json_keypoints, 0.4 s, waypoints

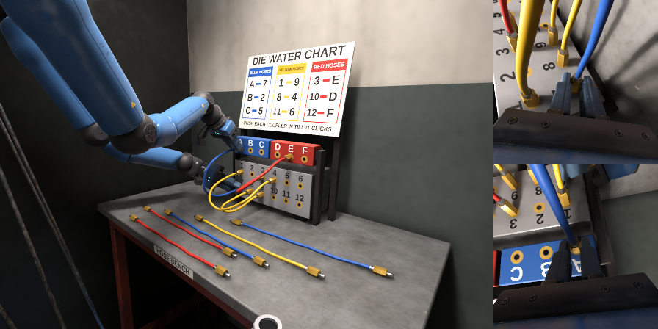R 664 88 226, 69 12 -71, -18 98 0, 18. L 664 88 65, 64 -64 -42, -8 49 -87, 18. Base. Camera 83 -714 384, 60 77 -22, 79 -62 1
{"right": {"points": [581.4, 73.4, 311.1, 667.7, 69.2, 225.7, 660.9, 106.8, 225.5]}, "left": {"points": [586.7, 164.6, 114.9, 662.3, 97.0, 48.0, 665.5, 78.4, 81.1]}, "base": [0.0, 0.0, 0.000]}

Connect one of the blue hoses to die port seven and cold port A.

{"right": {"points": [594.8, 75.1, 309.3, 680.9, 79.8, 225.2, 677.4, 99.5, 225.1]}, "left": {"points": [589.7, 164.8, 113.9, 667.1, 93.5, 55.4, 668.7, 83.8, 72.9]}, "base": [0.1, 0.0, 0.000]}
